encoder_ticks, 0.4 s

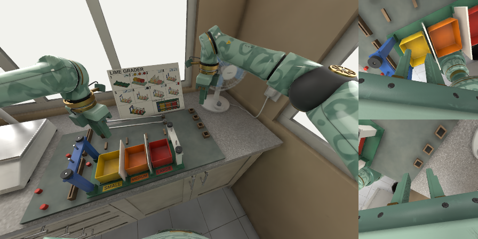R joints 100 11 -86 59 -129 120 120, 571 -81 234, 0 0 -100, 92 -38 0, 31. L joints 101 64 -90 121 134 -114 -103, 388 286 202, -1 -1 -100, -29 -96 1, 28. Torso joints 402. Base. Camera 128 4 533, 72 3 -70, 4 -100 0
3184,2175,1072,2718,578,3416,3409,31,3198,2780,1019,3420,3575,745,879,28,402,0,0,2048

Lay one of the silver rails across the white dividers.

3181,2175,1072,2718,578,3414,3409,31,3187,2678,936,3253,3475,861,1268,28,403,0,0,2048
